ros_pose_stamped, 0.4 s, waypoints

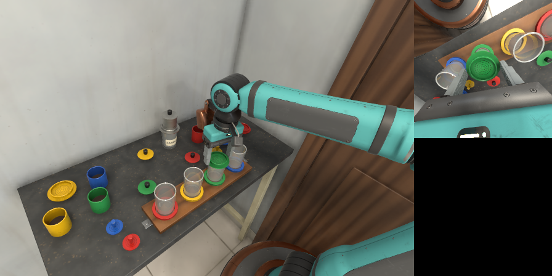R 427 148 118, 0 0 -100, 0 100 0, 74. Camera 32 492 613, 62 -46 -63, -51 -85 12
pose: {position: {x: 0.4273, y: 0.1476, z: 0.1176}, orientation: {x: -0.001, y: -1.000, z: 0.000, w: 0.000}}
gripper: {position: 0.0738}

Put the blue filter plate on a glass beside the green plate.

pose: {position: {x: 0.4590, y: 0.1179, z: 0.1419}, orientation: {x: -0.001, y: -1.000, z: -0.003, w: -0.001}}
